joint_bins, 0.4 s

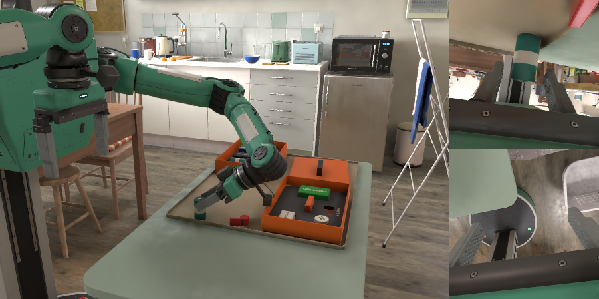R joints 112 60 -92 127 -71 97 -112, 431 -256 291, 0 0 -100, 0 -100 0, 110. L joints 76 29 -96 81 128 -101 63, 482 116 57, -80 -14 -58, 18 -98 0, 52. Torso joints 585. Base. Camera 895 -741 510, -36 88 -31, 92 38 0

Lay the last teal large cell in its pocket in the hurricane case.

128 128 128 128 128 128 128 255 125 127 127 125 125 129 125 120 128 128 128 128
